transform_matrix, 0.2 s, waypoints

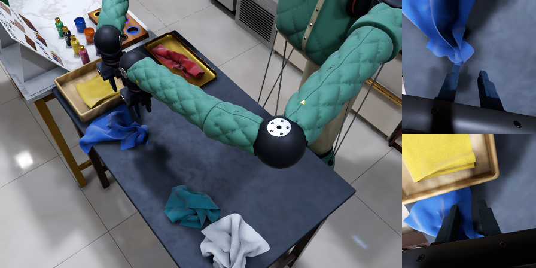R 767 -234 117, 0 0 -100, -100 -6 0, 30. L 749 -71 131, 0 0 -100, -100 -5 0, 30. Base. Camera 992 711 1104, -30 -50 -81, -86 51 0
right matrix: 0.065 -0.998 0.001 0.767 -0.998 -0.065 0.004 -0.234 -0.004 -0.001 -1.000 0.117; gripper: 0.030
left matrix: 0.046 -0.999 0.001 0.749 -0.999 -0.046 0.000 -0.071 0.000 -0.001 -1.000 0.131; gripper: 0.030
base: 0.000 0.000 0.000

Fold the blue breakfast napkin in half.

right matrix: 0.057 -0.998 0.011 0.768 -0.998 -0.057 -0.002 -0.231 0.002 -0.010 -1.000 0.113
left matrix: -0.075 -0.997 0.015 0.750 -0.997 0.075 -0.010 -0.058 0.009 -0.016 -1.000 0.123; gripper: 0.027
